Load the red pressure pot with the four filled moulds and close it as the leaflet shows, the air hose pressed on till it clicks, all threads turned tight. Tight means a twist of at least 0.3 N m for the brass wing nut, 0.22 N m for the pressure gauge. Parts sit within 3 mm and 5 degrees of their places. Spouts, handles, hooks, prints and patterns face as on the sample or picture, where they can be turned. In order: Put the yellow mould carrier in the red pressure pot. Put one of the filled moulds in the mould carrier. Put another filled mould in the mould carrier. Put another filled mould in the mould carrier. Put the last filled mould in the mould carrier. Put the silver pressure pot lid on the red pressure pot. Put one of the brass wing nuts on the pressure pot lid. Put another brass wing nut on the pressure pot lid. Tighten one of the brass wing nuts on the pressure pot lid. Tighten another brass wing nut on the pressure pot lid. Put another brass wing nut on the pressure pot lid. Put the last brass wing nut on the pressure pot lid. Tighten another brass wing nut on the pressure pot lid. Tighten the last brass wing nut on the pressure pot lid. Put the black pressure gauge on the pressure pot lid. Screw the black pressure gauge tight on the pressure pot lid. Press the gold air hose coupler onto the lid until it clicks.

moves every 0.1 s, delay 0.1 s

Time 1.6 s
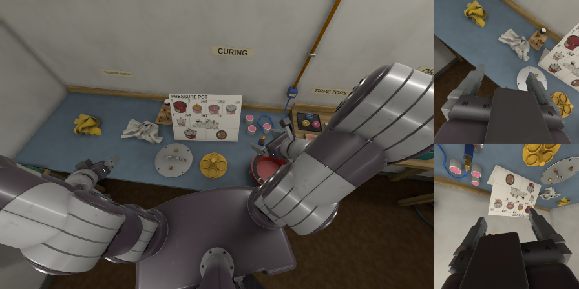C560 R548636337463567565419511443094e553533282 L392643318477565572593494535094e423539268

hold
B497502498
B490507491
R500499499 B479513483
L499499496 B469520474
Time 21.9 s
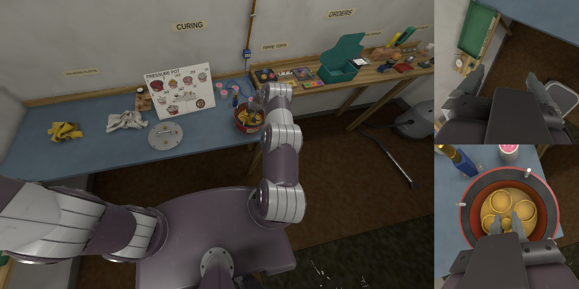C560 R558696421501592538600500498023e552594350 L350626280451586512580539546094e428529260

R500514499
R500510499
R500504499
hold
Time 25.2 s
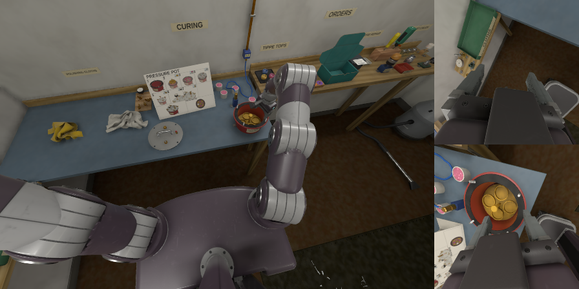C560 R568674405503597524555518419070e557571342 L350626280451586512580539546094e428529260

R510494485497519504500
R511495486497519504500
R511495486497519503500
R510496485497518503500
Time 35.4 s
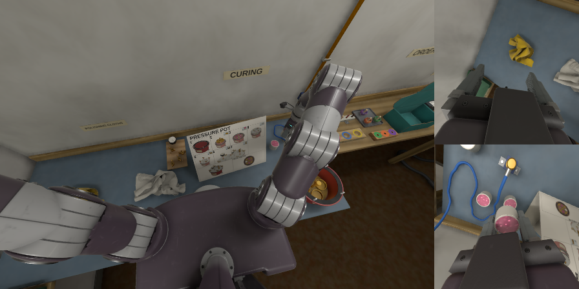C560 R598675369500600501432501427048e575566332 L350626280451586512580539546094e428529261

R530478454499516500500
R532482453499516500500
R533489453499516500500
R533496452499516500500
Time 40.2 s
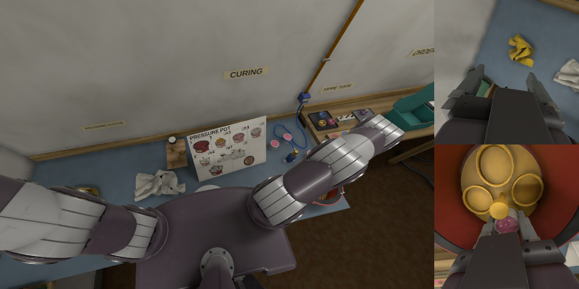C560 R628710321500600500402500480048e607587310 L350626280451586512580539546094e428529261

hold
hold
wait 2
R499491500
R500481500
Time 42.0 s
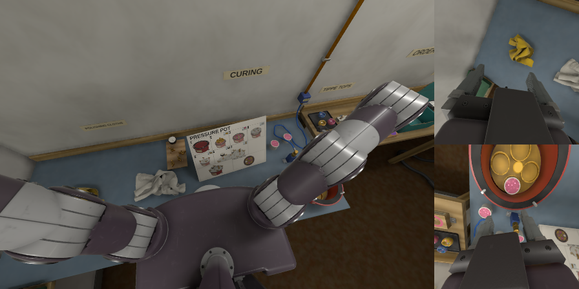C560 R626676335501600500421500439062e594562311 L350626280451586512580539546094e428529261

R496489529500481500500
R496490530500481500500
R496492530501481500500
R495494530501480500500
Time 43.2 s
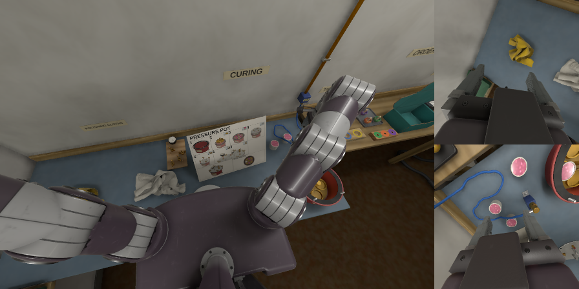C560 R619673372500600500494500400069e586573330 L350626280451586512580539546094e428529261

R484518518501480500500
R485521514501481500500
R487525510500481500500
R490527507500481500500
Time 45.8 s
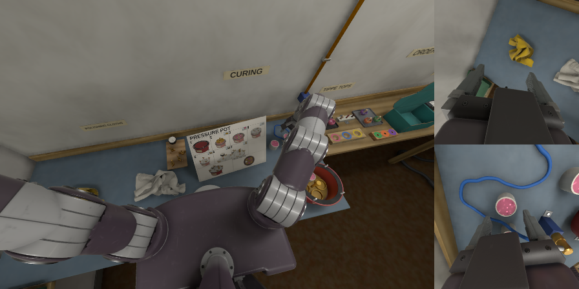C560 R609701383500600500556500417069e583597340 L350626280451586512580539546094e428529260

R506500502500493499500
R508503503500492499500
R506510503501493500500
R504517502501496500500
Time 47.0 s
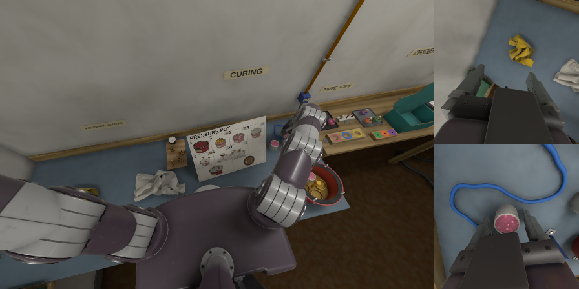C560 R613712385500600500566500425069e585611340 L350626280451586512580539546094e428529261

R500499499500500500460
R500499499501500500460
R500499499501500500490
R500499499500500500490
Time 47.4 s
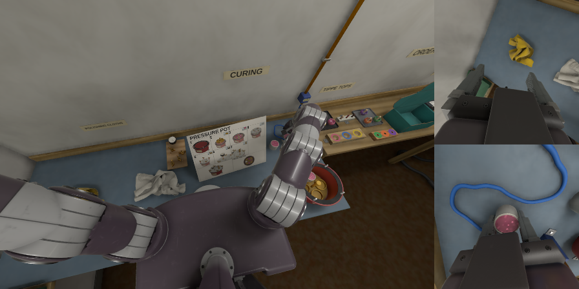C560 R613712385500600501566501425048e585611340 L350626280451586512580539546094e428529260

R500499499500500500490
hold
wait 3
R500491499
R502482498500498500500
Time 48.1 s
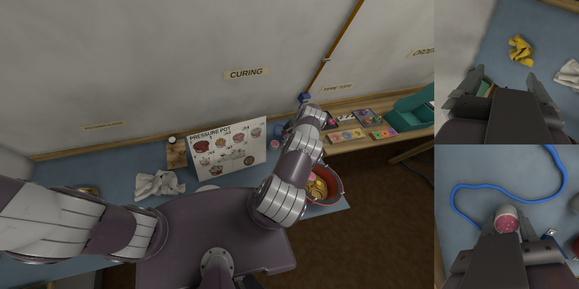C560 R613712385500600501566501425048e585610340 L350626280451586512580539546094e428529260

R509468496500494500500
R516458492499490500500
R523454487499487500500
R527456480499486500500
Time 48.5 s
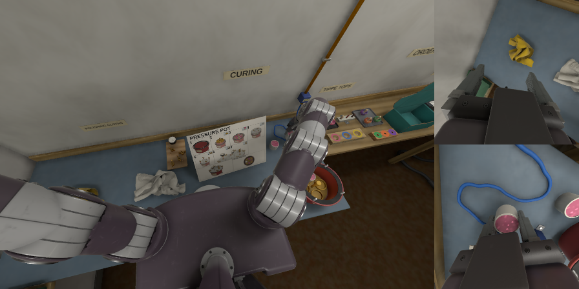C560 R616701383500600501572501431048e587600338 L350626280451586512580539546094e428529260

R527458474500486500500
R525460468500486500500
R520463462499486500500
R516465457499486500500
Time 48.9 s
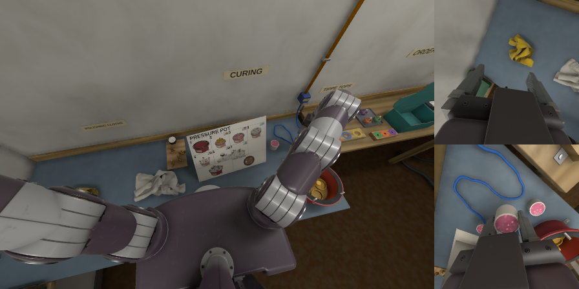C560 R627684374500600501584501446048e592585331 L350626280451586512580539546094e427529260

R511469453499486500500
R508472451499486500500
R505476448499486500500e503464472 Le500500499
R503479447499486500500
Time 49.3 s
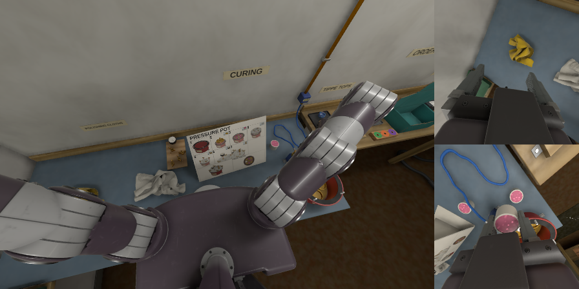C560 R632672355500600501593500464048e594569320 L350626280451586512580539546094e428529261

R502484445499486500500
R501488444499486500500
R500494444499486500500
R500499443499486500500
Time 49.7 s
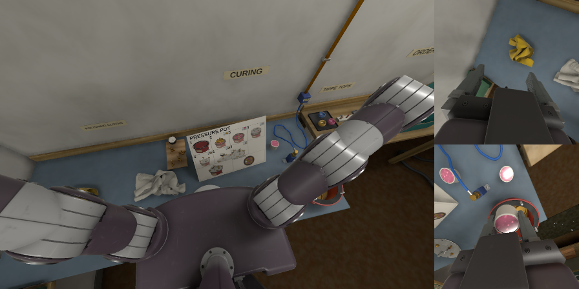C560 R632665333500600501599500484048e594556307 L350626280451586512580539546094e428529261

R500506444499486500500
R500512446499486500500
R500520451499487500500
R501524459499488500500
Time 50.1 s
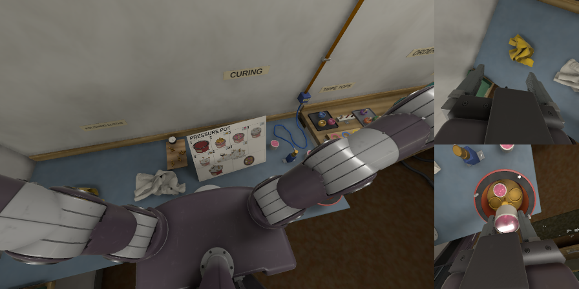C560 R632667311500600501600500504048e596553295 L350626280451586512580539546094e428529261

R501526472499490500500
R500525484499493500500
R500520493499496500500
R499513497
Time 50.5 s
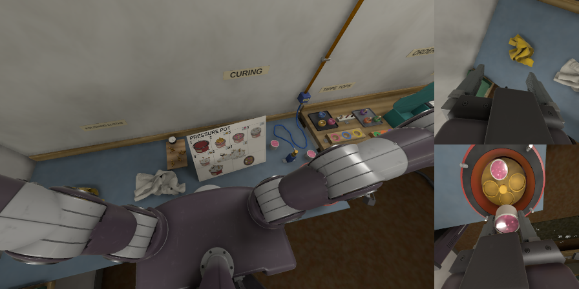C560 R632677299499600501598501518048e602559290 L350626281451586512580539546094e427529261

R499505499500499499500
R499501500
hold
hold
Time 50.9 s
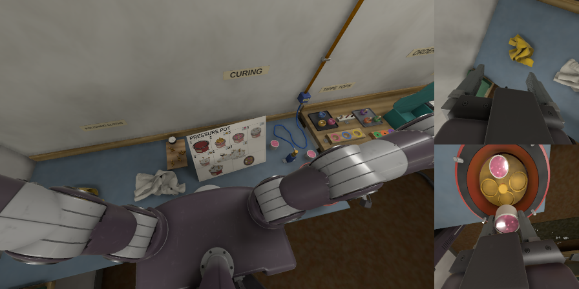C560 R632681298500600500598500520048e604561290 L350626280451586512580539546094e427529261

hold
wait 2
R499499501
hold
hold
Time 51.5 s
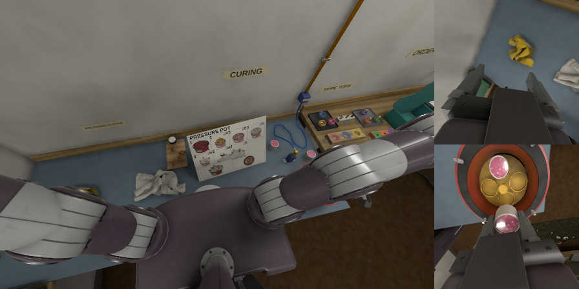C560 R632681298500600500598500520048e604561290 L350626280451586512580539546094e428529261

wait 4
R500508500
R500517499
R500526499
R500530500
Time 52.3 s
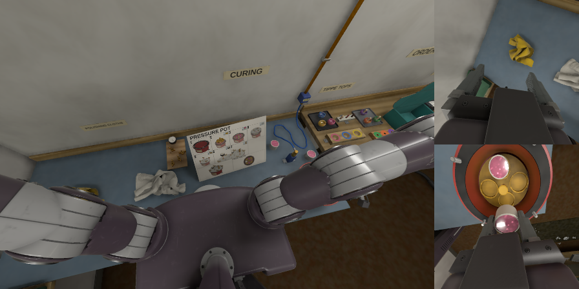C560 R633685298499600500598501520048e606564290 L350626280451586512580539546094e428529261

R499531500
R499530500
R499527500
R499524500
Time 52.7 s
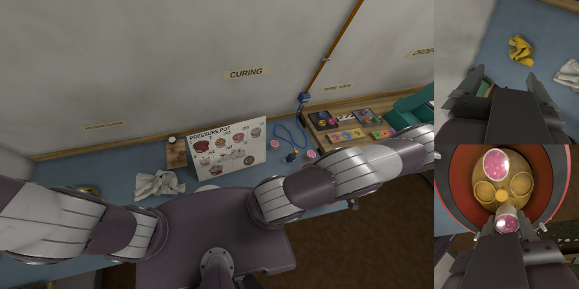C560 R632698298499600500598501520048e611575292 L350626280451586512580539546094e427529261

R499521500
R499518500
R499513500
R499509499
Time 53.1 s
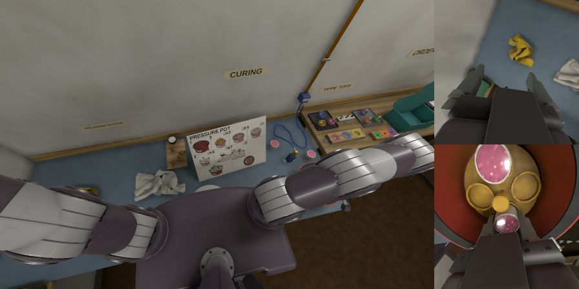C560 R632707298499600500598501520048e613584293 L350626280451586512580539546094e427529261

hold
hold
hold
R499500500500500500512
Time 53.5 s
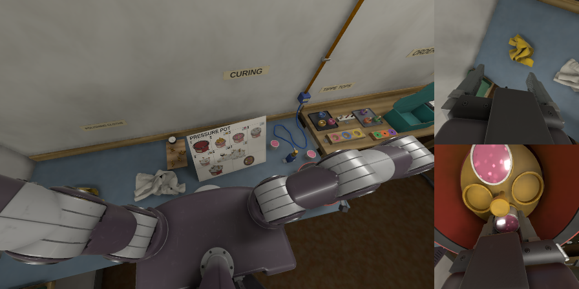C560 R632710298500600500598500520048e614586293 L350626280451586512580539546094e428529261

hold
hold
R500499500
hold
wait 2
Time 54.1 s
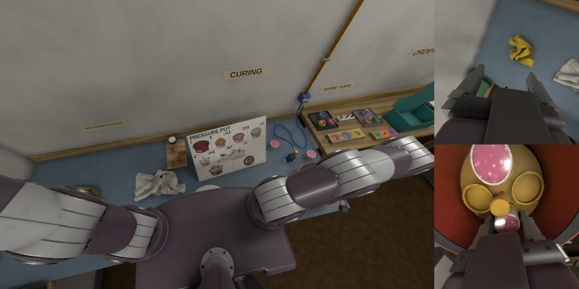C560 R632710298500600500598500520060e614586293 L350626280451586512580539546094e427529261

R500491500
R500480500
R500464500
R499453501500501500500
R500449507500505501500
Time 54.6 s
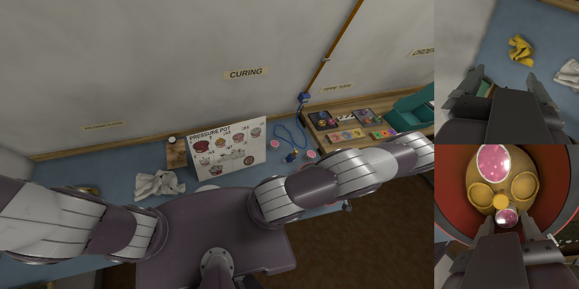C560 R632702298500600500598500520060e612579292 L350626280451586512580539546094e427529261

R501451515500510501500
R502459529499514501500
R504469543499517500510
R504479553500518500500
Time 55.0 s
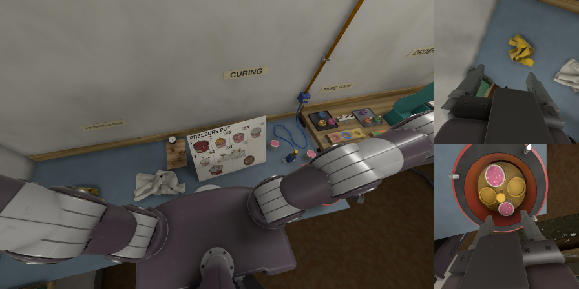C560 R633683304500600500600500507060e604564294 L350626281451586512580539546094e428529261

R503487557501518501500
R503496557501518501500
R503505557500518500500
R503516555500518500500
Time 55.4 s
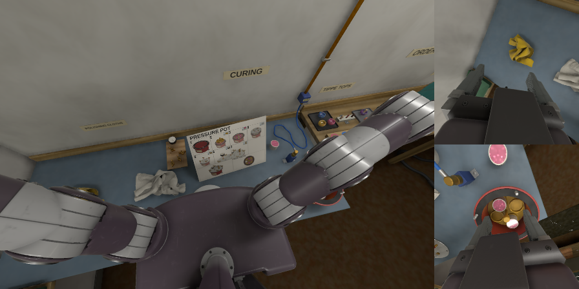C560 R635677326500600500598500482070e600564306 L350626280451586512580539546094e428529261

R503525551501518500500
R503533542501518500500
R503537533501517500500
R501537520501513499500
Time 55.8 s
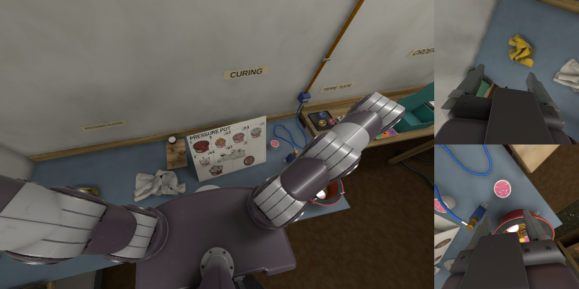C560 R637686347499600499590500457070e601578318 L350626280451586512580539546094e428529261

R500532509501509499500
R500523502
R500514500
R500506499
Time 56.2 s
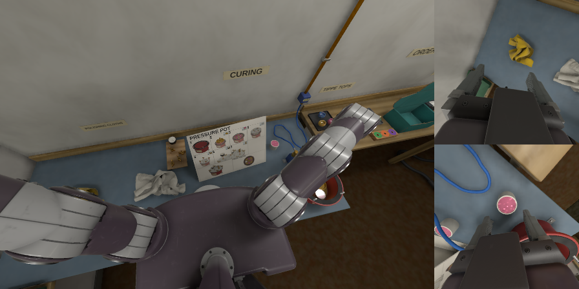C560 R637699352499600499583500445070e602591323 L350626280451586512580539546094e427529261

hold
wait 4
R499499499
hold
hold
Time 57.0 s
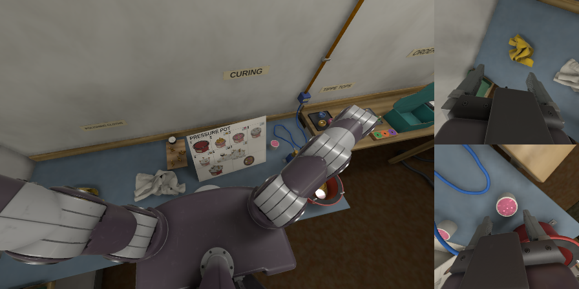C560 R637701352500600499583500445070e602592323 L350626280451586512580539546094e428529261

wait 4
R501499500500503500500
R502499501501506500500
R503499502501510500500
R504499504500513500500
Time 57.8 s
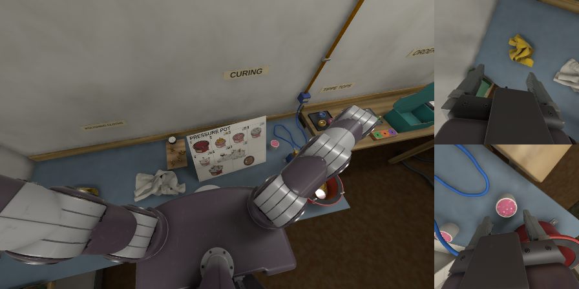C560 R638701353500600500580500440070e602593323 L350626280451586512580539546094e428529261

R505500505500513500500
R504501504500512500500
R503508502500509500500
R502516501501505499500
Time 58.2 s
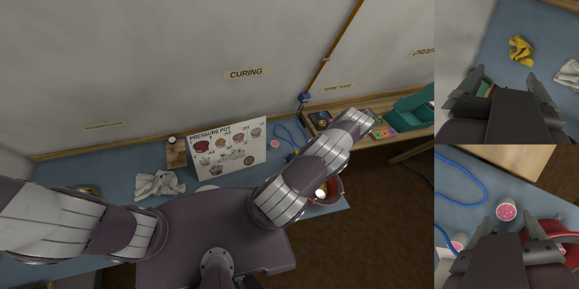C560 R640702355499600500568500427070e603595323 L350626280451586512580539546094e428529261

R500521500
R500521500
R499516500500500500500
R499510499
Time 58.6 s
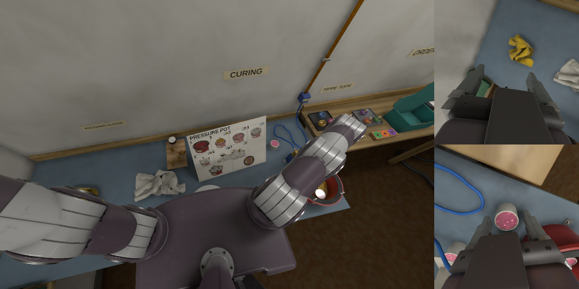C560 R640710355500600500566500425070e603603324 L350626280451586512580539546094e427529261

R499504499
hold
hold
R500499499500500500460
R500499499500500500460
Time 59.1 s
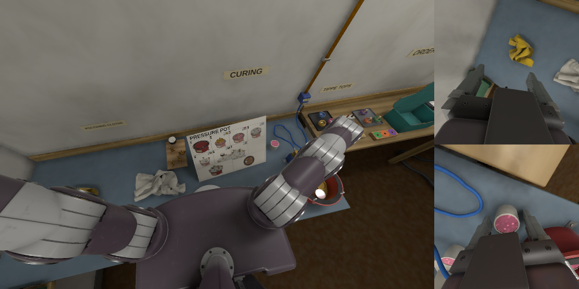C560 R640712355500600500566500425070e603606324 L350626280451586512580539546094e428529261

R500499499500500500460
R499499499500500500490
R499499499500500500490
R499499500500500500490
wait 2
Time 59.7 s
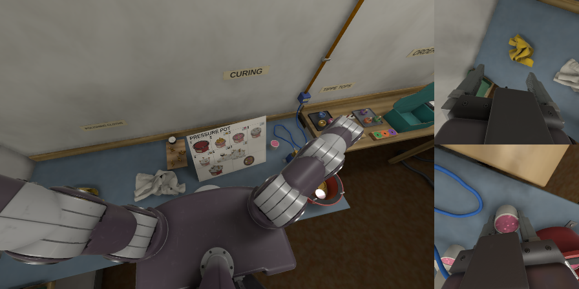C560 R640712355500600500566500425048e603606324 L350626280451586512580539546094e428529261

hold
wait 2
R500492499
R500482499500501500500
R500467497500505500500
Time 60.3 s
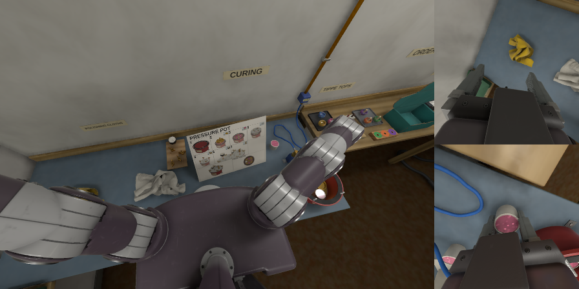C560 R640710355500600500566500425048e603605324 L350626280451586512580539546094e427529261

R499455494500509500500
R500448490500511500500
R500448483500511500500
R500451474500511501500
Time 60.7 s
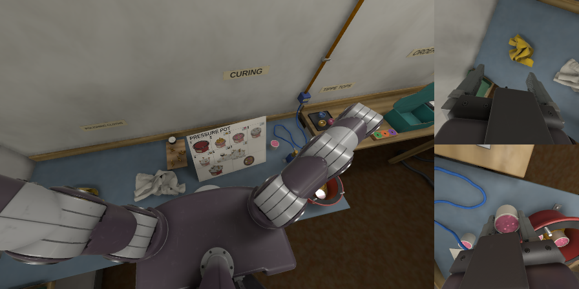C560 R640693352501600501556500417048e602589321 L350626280451586512580539546094e428529261

R501455467499511501500
R502461460499512501500
R502467456499512500500
R502477451500512500500
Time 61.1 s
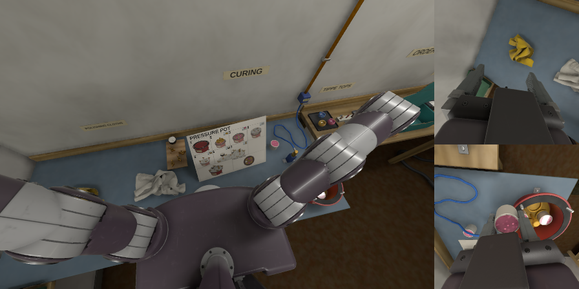C560 R641676338500600501542501409048e601571313 L350626280451586512580539546094e428529261

R502488448500511500500
R503500450499511501500
R502510456499510501500
R501518469499508500500
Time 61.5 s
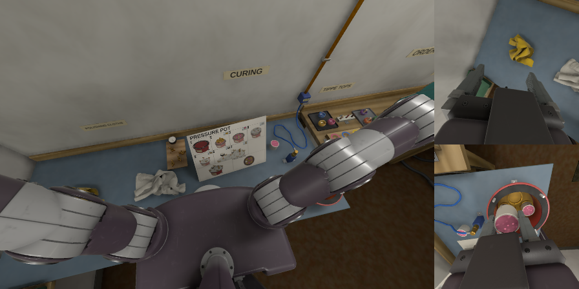C560 R642672319500600501527501404048e601562301 L350626280451586512580539546094e428529261

R501522483499506499500
R500518494
R499512498500501500500
hold
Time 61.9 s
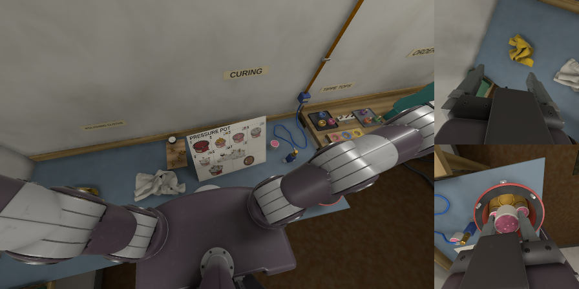C560 R642680312500600500520500402048e605566297 L350626280451586512580539546094e427529261

R500501500
R500499500
hold
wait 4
R498507500
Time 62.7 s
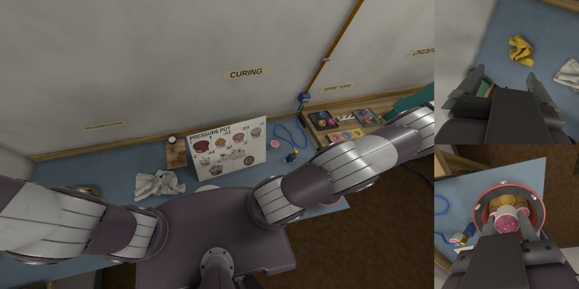C560 R642681312500600500520500402048e605567297 L350626280451586512580539546094e427529261

R498516501
R498525501e511516505 Le500500499
R499529501
R499531500
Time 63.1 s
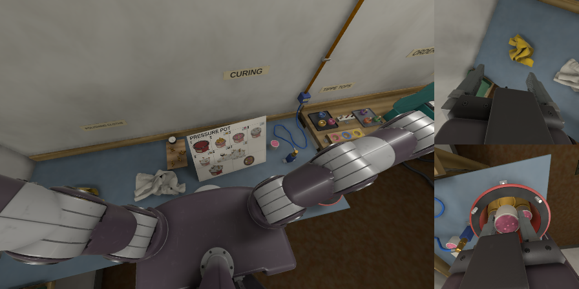C560 R641689312500600500520500402048e608572299 L350626280451586512580539546094e428529261

R499529500
R499526499
R499524499
R499520499
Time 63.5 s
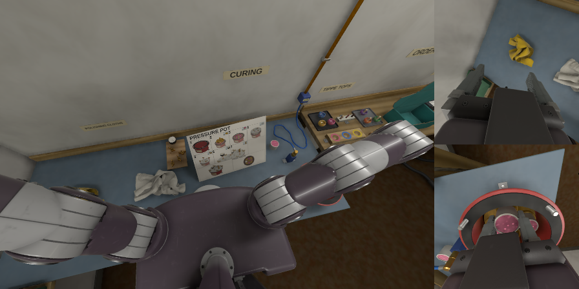C560 R641702312500600500520500402048e612582300 L350626280451586512580539546094e427529261

R499517500
R500513500
R499509500500500499500
hold
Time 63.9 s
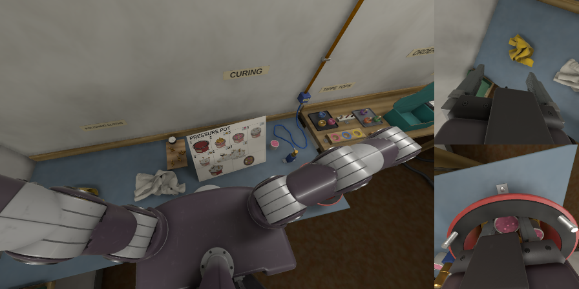C560 R641709312500600500520500402048e613589301 L350626280451586512580539546094e427529261

R499500500
hold
hold
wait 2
R500500500500500500512
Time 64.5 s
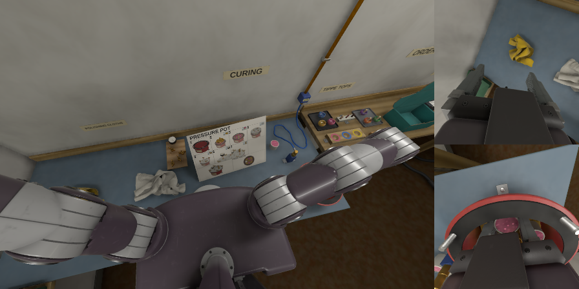C560 R641709312501600500520500402048e613590301 L350626280451586512580539546094e427529261

hold
hold
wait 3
R499491499
R499482499
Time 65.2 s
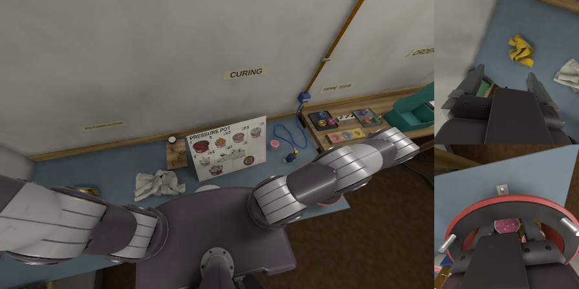C560 R641710313501600500520500402060e614590301 L350626280451586512580539546094e427529261

R500469500
R499461500
R499461500
R499468499
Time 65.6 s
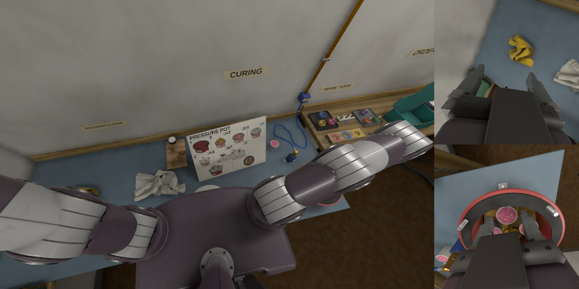C560 R641698312501600500520500402060e611580300 L350626280451586512580539546094e427529261

R500478500
R501487500500497500500
R500494500500477500500
R499497500500456500500
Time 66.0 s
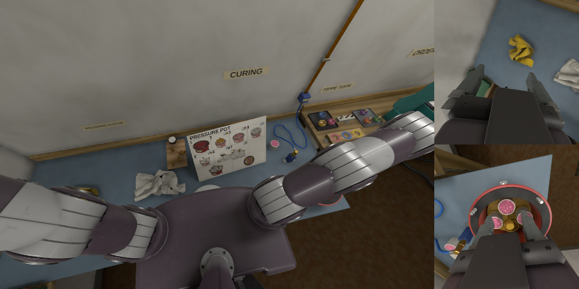C560 R642689312501600500521500402060e608572299 L350626280451586512580539546094e428529261

R499499500499444500500
R500499499499442500500
R499500499499442500500
R499500500500442499500
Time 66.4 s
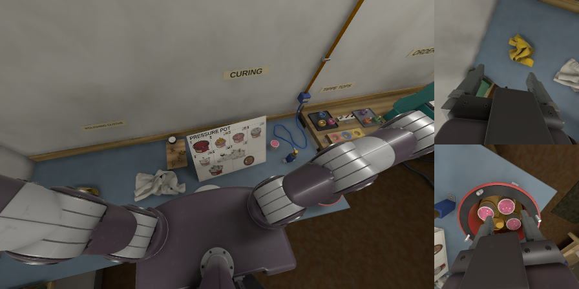C560 R641688312500600500580500440060e608572299 L350626280451586512580539546094e428529261

R500499500500442499500
R499498500499446499500
R495496504500464498500
R490492509501482496500
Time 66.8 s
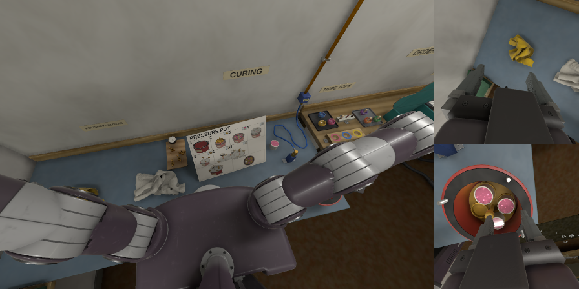C560 R641688312501600501598499518060e608572299 L350626280451586512580539546094e427529261

R483485516503490494500
R476479522504488492500
R471478526504485492500
R470478527503483493500
